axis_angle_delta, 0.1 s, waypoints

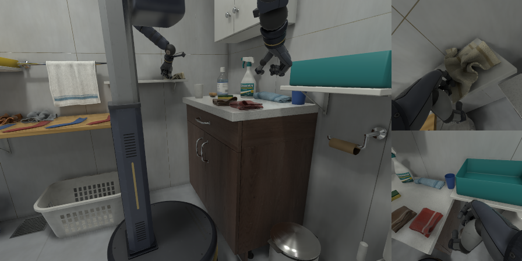R 369 -248 1003, -2 60 -80, 99 -8 -9, 18, tips 17 24 106, 17 70 108, 7 43 74, -10 41 66, -22 39 60. L 258 622 1000, 0 7 -100, 1 -100 -7, 25, tips 17 -19 106, 17 -74 108, 6 -44 74, -10 -40 66, -21 -39 60. Base. Camera -162 -812 1000, 38 89 -26, 91 -41 -3

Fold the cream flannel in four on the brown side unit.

right position: 0.0 0.0 0.0; rotation: -0.96 -0.29 0.07 0.8; gripper: 1.8; thumb: 0.0 0.0 0.1; index: 0.0 0.0 0.0; middle: 0.0 0.0 -0.1; ring: 0.0 0.0 0.0; little: 0.0 0.0 0.0
left position: 0.0 0.0 -0.3; rotation: -0.87 -0.24 0.44 0.8; gripper: 2.4; thumb: 0.0 0.0 0.0; index: 0.0 0.0 0.0; middle: 0.0 0.0 0.0; ring: 0.0 0.0 -0.1; little: 0.0 0.0 0.0
base: 0.0 0.0 0.0
